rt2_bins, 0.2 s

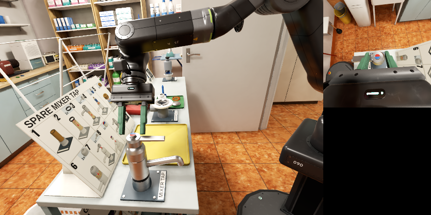R 637 -365 1069, 44 43 -79, 70 -71 0, 45. Camera 793 -28 1308, -55 -71 -45, -77 64 -8

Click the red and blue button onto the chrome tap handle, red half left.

0 128 128 130 128 128 128 150
